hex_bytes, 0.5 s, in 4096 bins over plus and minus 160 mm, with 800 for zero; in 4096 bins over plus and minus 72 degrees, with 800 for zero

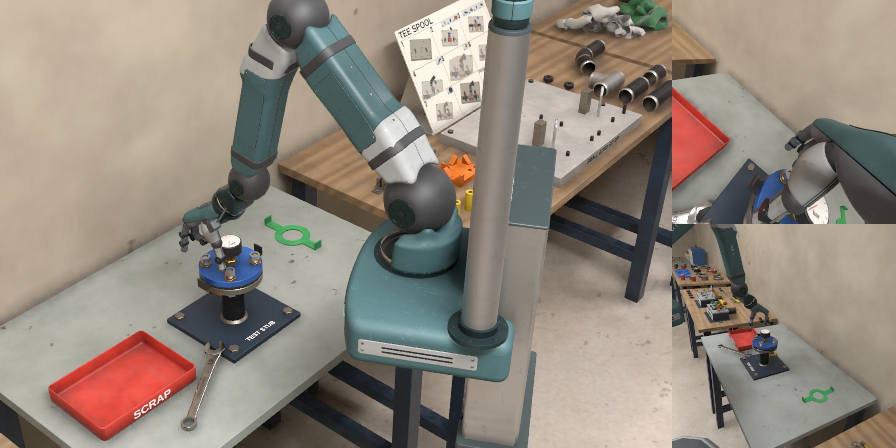R -257 1131 1597, -3 100 -3, -77 0 63, 62, tips 15 -6 124, 15 99 125, 6 43 74. Base. Camera 1333, 0 55 83, 100 0 0

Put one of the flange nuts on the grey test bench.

76974D8347BE6F96ABB798028D9806800732805800800800800800800
